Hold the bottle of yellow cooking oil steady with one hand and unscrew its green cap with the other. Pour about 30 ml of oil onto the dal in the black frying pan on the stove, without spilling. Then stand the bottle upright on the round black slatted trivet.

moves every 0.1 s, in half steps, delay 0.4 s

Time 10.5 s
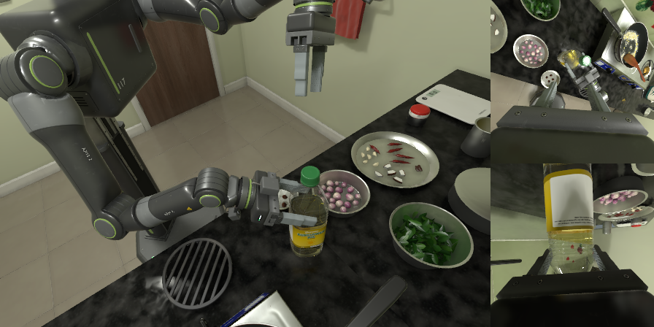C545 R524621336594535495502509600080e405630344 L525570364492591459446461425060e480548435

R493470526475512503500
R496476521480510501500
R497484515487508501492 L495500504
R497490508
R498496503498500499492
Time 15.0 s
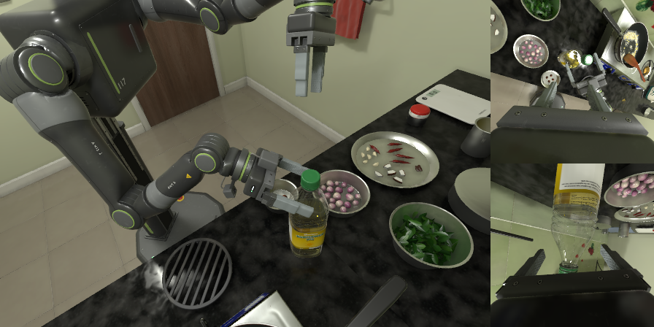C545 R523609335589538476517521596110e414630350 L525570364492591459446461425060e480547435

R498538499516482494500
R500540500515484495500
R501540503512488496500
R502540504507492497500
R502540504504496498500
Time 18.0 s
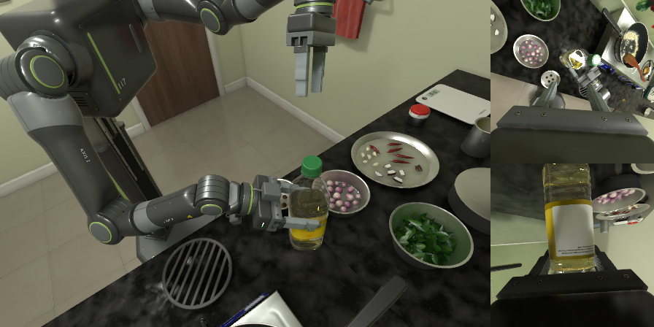C545 R525623334594535502498501600075e404629340 L525570364492591459446461425060e480548435

hold
R497492505497500498500
R497488508494502498500
R497482515488506500500
R496476524481510500500
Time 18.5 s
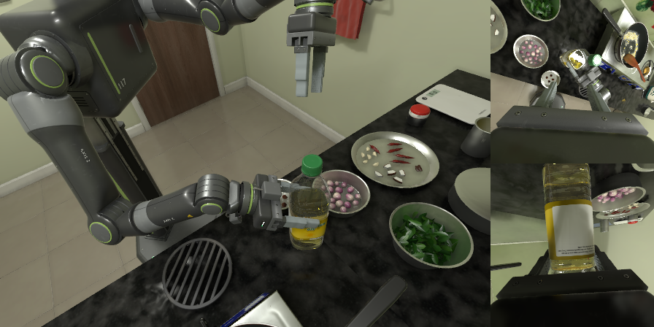C545 R525622334594535502498501600075e405628340 L525570364492591459446461425060e480548435

R496470528476512501500
R496466531471514500500
R495464533471514500500
R495466533471514500500
R496468528474514500500
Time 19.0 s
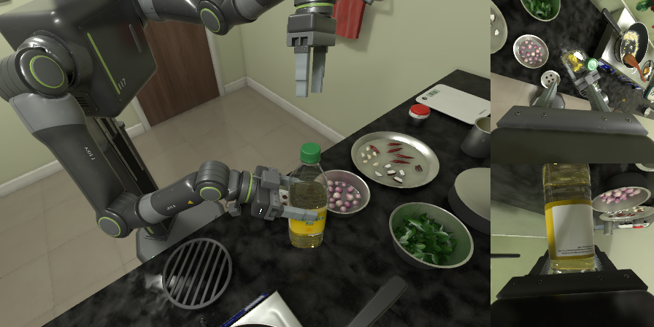C545 R525619337593535492504513599075e407630345 L525570364492591459446461425060e480548435

R495472526478512500500
R495478518486506500500
R498486511491502499500
hold
hold
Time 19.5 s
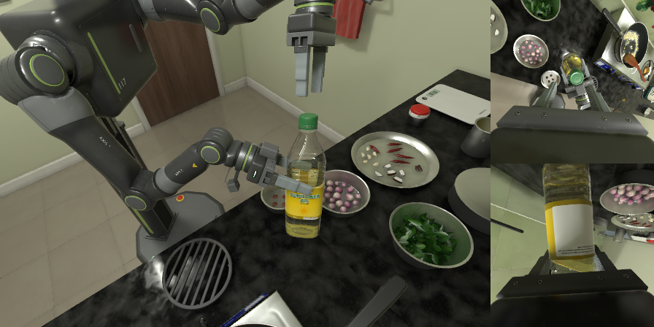C545 R524611345590532470516538591075e413634366 L525570364492591459446461425060e480548435

hold
hold
hold
hold
R497494505
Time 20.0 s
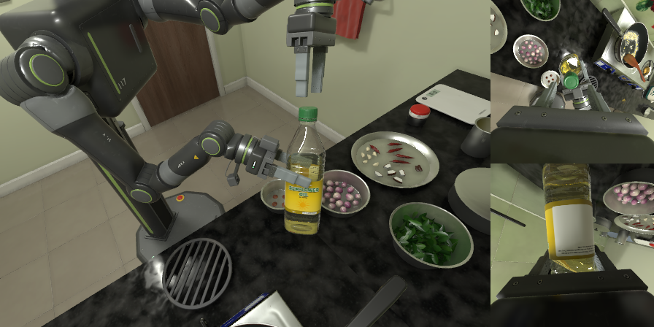C545 R525610346589531467518543589075e415634372 L525570364492591459446461425060e480547435

hold
hold
hold
L495502504
L494510501
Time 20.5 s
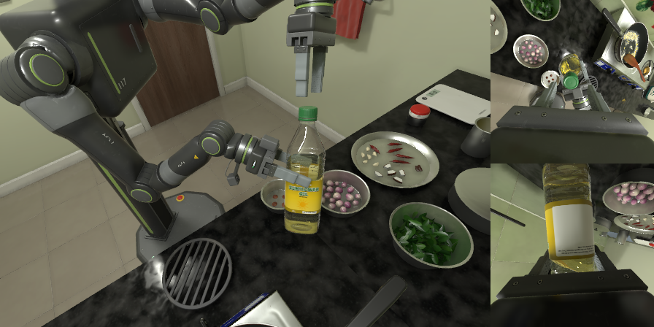C545 R525610347589531467518543589075e415634373 L525570364492591459446461425060e480548435

L494522494501500498500
L493532488503500499500
L492532490
L493528493
L494518498
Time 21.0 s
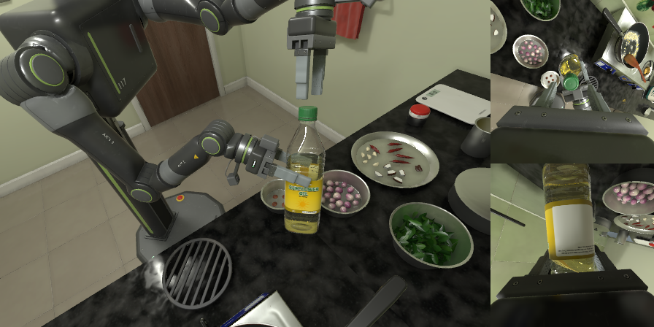C545 R525610347589531467518543589075e415634373 L525572363492591459446461425060e480548435

L493508503
L491502506
hold
hold
L493500507500500500492
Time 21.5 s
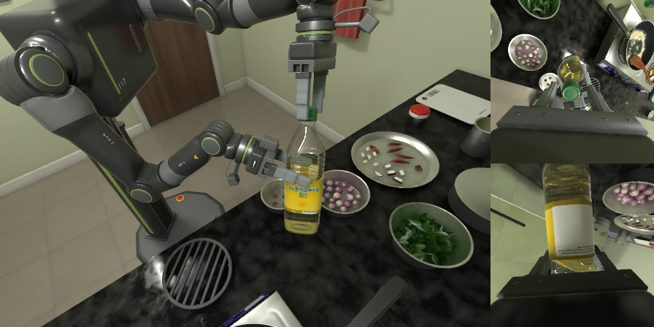C545 R525610346589531467518543589075e415634373 L525580359492591460446462425060e478546432

hold
hold
L493496507498500499492
hold
L492498509500500500492
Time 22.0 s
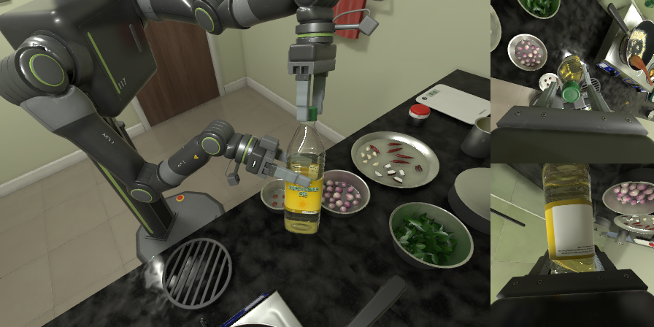C545 R525610347589531467518543589075e415634373 L525581359492591460446462425060e478546432

hold
L491498506500500500492
R496494502496502499500
hold
R497494505496500499500 L490498508498500499492
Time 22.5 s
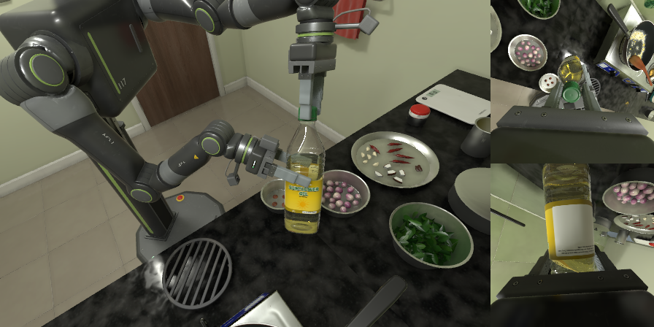C545 R525610347589531467518543589075e415634373 L525580359492591460446462425038e478546432

hold
hold
hold
hold
L492498505501488506500
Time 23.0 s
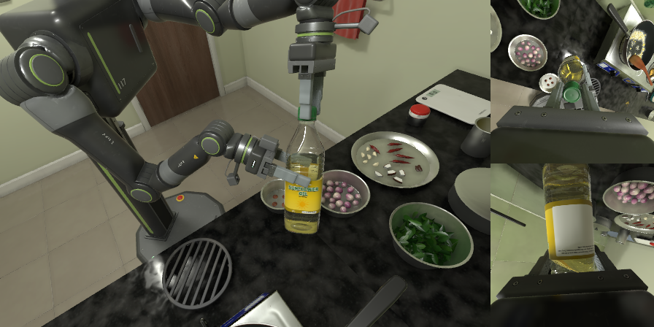C545 R524610347589530467518543589075e415634373 L525580359492591460446462425035e478547432

L492498505502474511500
L492496505502456518500
L492498505503442525500
L491496506504430531500
L490496505506420535500
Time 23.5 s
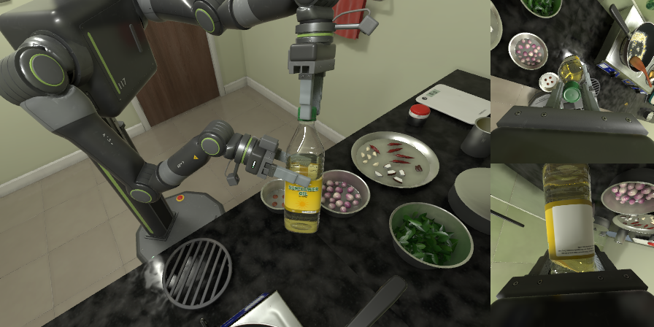C545 R524610347590531469517542589075e415634373 L525580360492591460450462422035e478547432

L491496503507412538500
L491496503505408539500
L489496502505406539500
L490496501504406541500
L493494500504406541500
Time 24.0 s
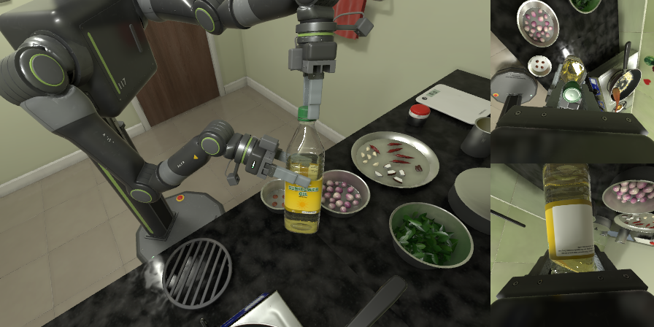C545 R524610346589531467519541589074e415634373 L525580360492592461515462409035e478546432

L493494500505406539500
L491494499505404539500
L493494500504404538500
L493492500504404538500
L496494499504404538500
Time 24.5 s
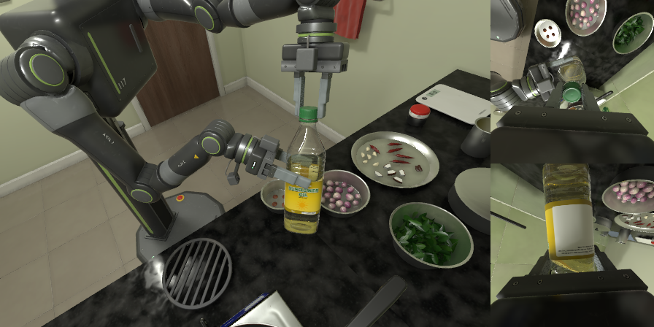C545 R525610346589532467519540590074e415634372 L525581360491592462590491457035e478545432

L496494499505404537500
L497494501505404537500
L497494501505404537500
L499494502505404537500
L499494502505404537500
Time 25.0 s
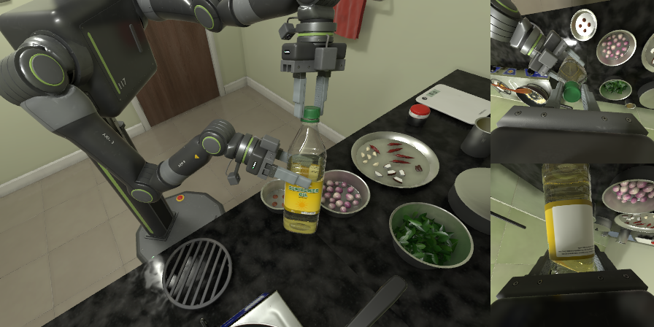C545 R525610346589532467519540589074e416634372 L525580360490592462585528544035e478545432

L498494503507404538500
L499494504508404536500
L499492504508404536500
L498494506507404538500
L500494507507404538500
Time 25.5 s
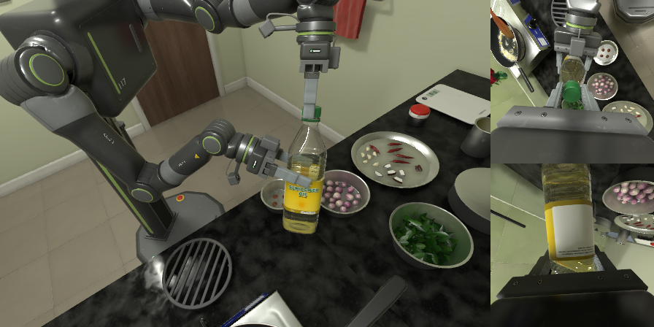C545 R525610346589532466519542589074e416634373 L524580360489591460504540591035e478546432

L499494509508404539500
L499492509508404539500
L497494508508406539500
L493496507507410538500
L492496509506426530500
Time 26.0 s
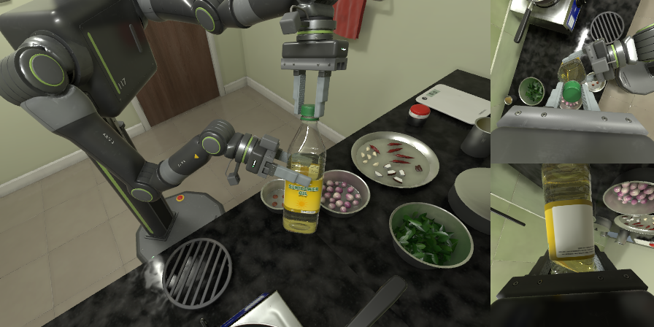C545 R525610347589530467518544588074e415634373 L525579360490591460419516557035e478546432

L492498509504446524500
L493498507503470514500
hold
hold
hold
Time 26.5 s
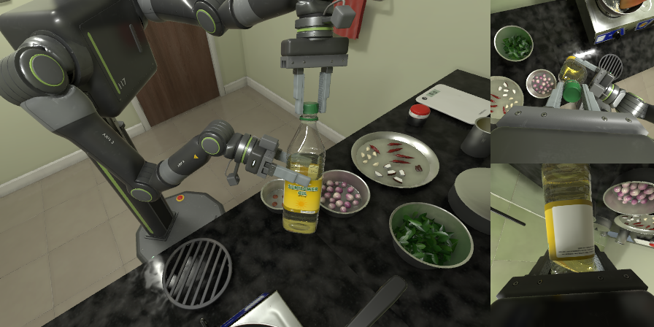C545 R524610347589530467518544588074e415634374 L525578360492591459403483481035e478547433

R499496502 L492496509
R498500499 L492492512
R496506495502502501500 L493486515
R496508488504502501500 L493480515
R495502478509502497500 L494484513
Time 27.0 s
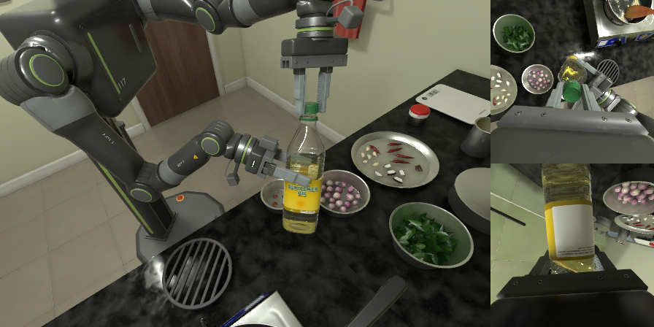C545 R524610347589530467518544588074e415634374 L525578360492591460406480473035e478546432

R493496467514504493500 L493490510
R491484456520506491500 L495494508
R490470449526506489500
R493462445530506486500 L493498507
R493462445530508486500
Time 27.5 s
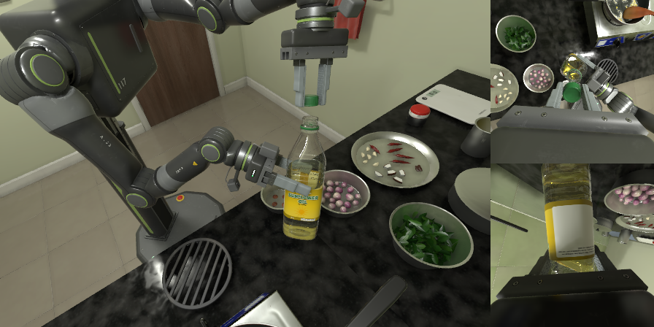C545 R524612342589531467520537591074e413634369 L525575362492591460406480473035e479546433

R493462445530508486500
R491464444532508487500
R491468444532508487500
R491472444533508486500
R492476442533508486500
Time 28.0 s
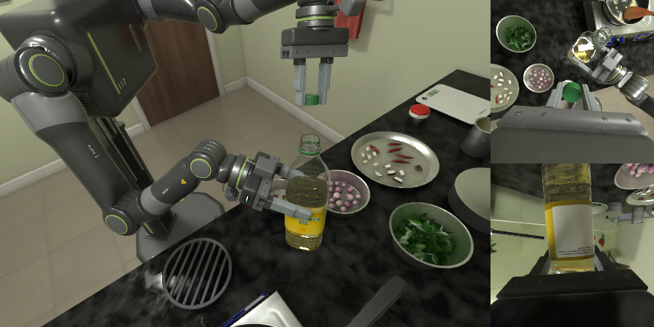C545 R522605327591530471529507596074e411629346 L526575361492591460406480473035e479546433

R492480442532508487500
R493480445532508487500
R492480447532508487500
R491480444533508486500
R491480444533508486500
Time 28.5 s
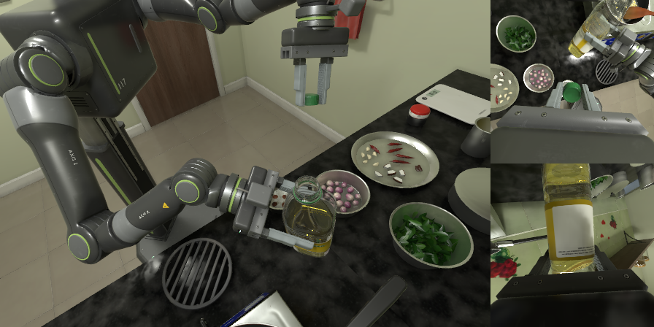C545 R521599310592528474534472590074e406619324 L526575361492591460406480473035e479546434

R491480444535508487500
R492480447535506487500
R492482454533506486500
R492484464530506486500
R494486477530504486500
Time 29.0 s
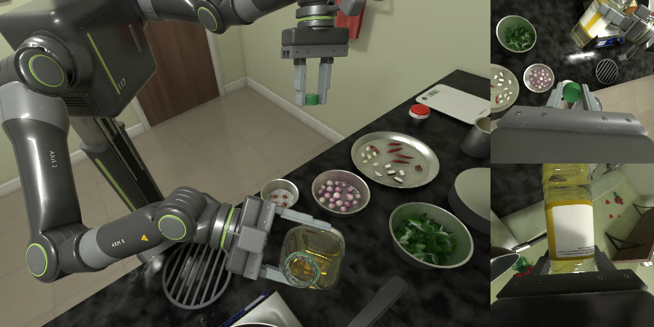C545 R520595293594524476534441573074e399608311 L526575361492591460406480473035e479546434

R495488490529502485500
R497490498527502484500
R498490503524500485500
R497490508523500486500
R497490508519500489500
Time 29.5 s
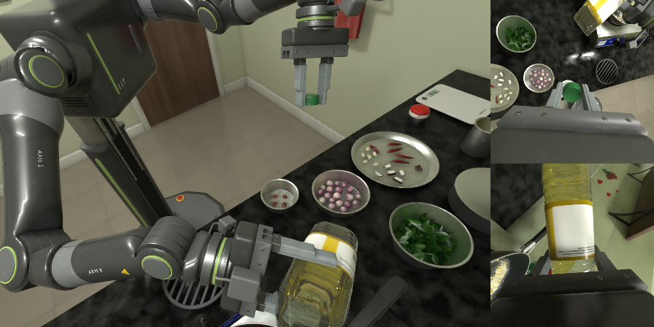C545 R519592282596520478528417549074e395600304 L526575361492591460406480473035e479546434

R499490509517500489500
R497490508515500491500
R497490508513500492500
R497490508509500494500
R497492505505500496500
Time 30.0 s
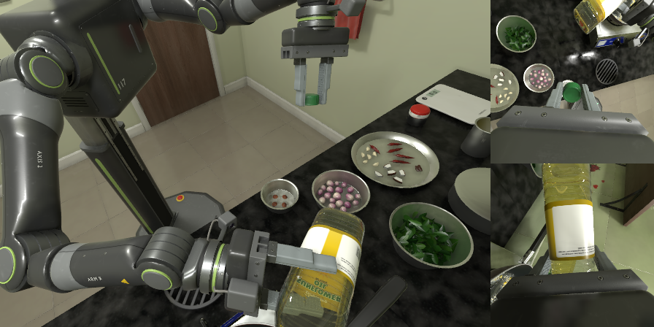C545 R519591282597512481518406530074e394600304 L526575362492591460406480473035e479546434

R497492505504500498500
hold
R496492507502500497500
hold
R497494505
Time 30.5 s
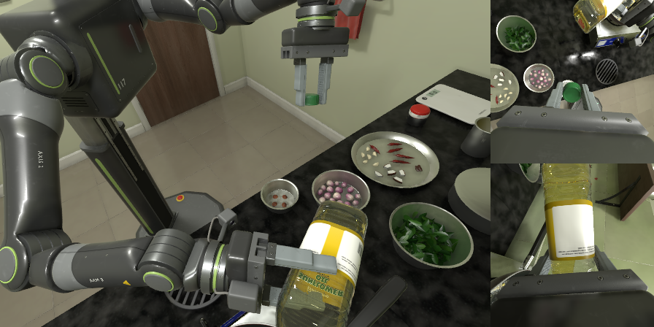C545 R519591283598510482514404523074e394601305 L526575362492591460406480473035e479546434

R497494505
hold
hold
hold
R496492507
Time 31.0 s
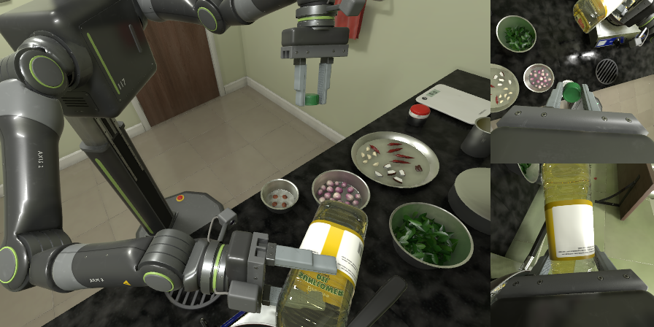C545 R519591283598509482513403522074e394601305 L526575361492591460406480473035e479546434

hold
R494492506
hold
hold
hold
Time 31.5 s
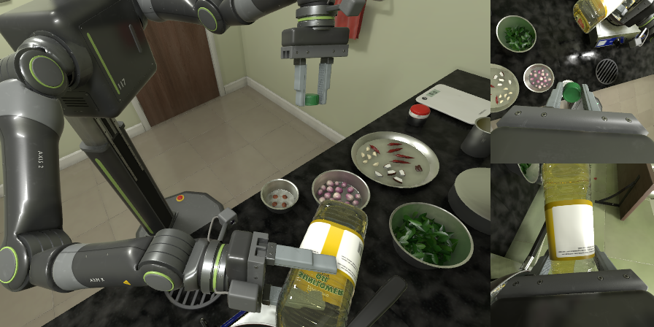C545 R519591283598509482513403522074e394601305 L526575361492591460406480473035e479546434

hold
hold
hold
hold
R497492505
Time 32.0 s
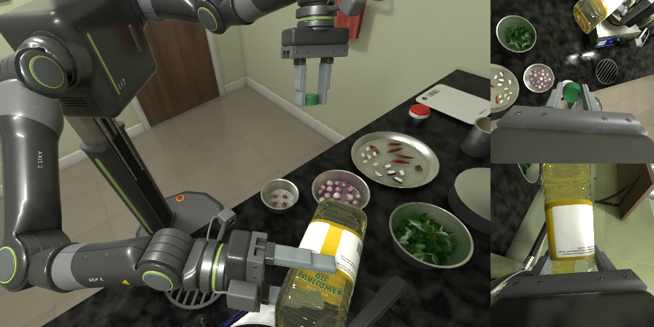C545 R519591283598509482513403522074e394601305 L526575361492591460406480473035e479546434

R498488506505500496500
R497482508509500494500
R496478507512500493500
R496478507513500492500
R497478505510500492500
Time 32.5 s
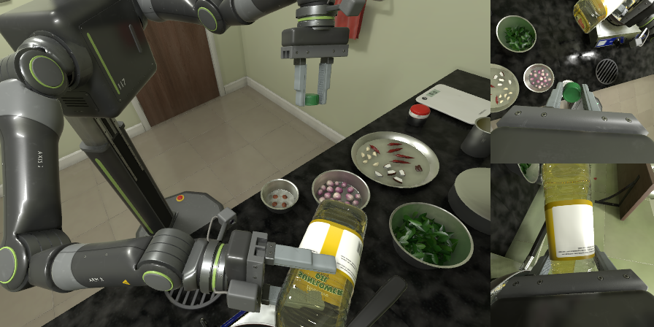C545 R519591283598509482513403522074e394601305 L526575361492591460406480473035e479546434

R497480505509500494500
R497484505506500494500
R497488505505500496500
hold
hold
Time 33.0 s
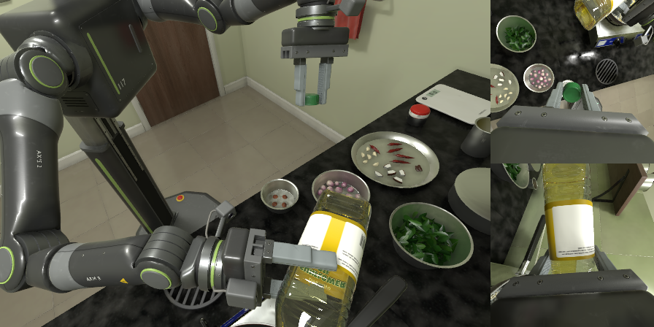C545 R519587283598506483508401513074e394600304 L526575362492591460406480473035e479546434

hold
hold
hold
hold
hold
